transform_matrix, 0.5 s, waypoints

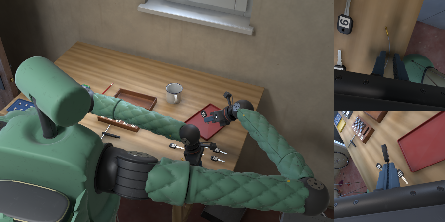R 681 -381 155, 24 71 -66, 73 -58 -36, 1. L 501 -388 19, -2 -26 -97, -100 7 0, 18. Camera -615 -522 1378, 72 18 -67, 25 -97 1
right matrix: 0.638 0.732 0.239 0.681 0.402 -0.581 0.708 -0.381 0.657 -0.355 -0.665 0.155; gripper: 0.001
left matrix: -0.072 -0.997 -0.016 0.501 -0.963 0.073 -0.259 -0.388 0.260 -0.003 -0.966 0.019; gripper: 0.018

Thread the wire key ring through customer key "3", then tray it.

right matrix: 0.637 0.732 0.239 0.681 0.401 -0.581 0.708 -0.381 0.658 -0.356 -0.664 0.155; gripper: 0.000
left matrix: -0.072 -0.997 -0.016 0.501 -0.963 0.073 -0.260 -0.388 0.260 -0.004 -0.966 0.012; gripper: 0.000
